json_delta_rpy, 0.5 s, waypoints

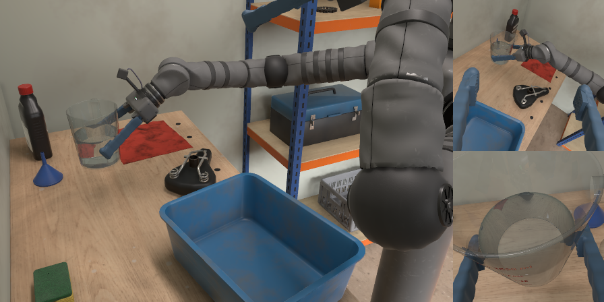R 823 -15 161, 69 46 -55, 56 -83 0, 114. L 404 161 520, 72 -53 -45, -54 -83 12, 124. Camera 419 888 642, 8 -88 -48, -100 -9 0

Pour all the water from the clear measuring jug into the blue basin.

{"right": {"position": {"x": -1.6, "y": 14.5, "z": 9.4}, "rotation": {"roll": -0.1, "pitch": -0.9, "yaw": 2.7}, "grip": 0.84}, "left": {"position": {"x": -0.5, "y": 0.0, "z": 0.2}}}
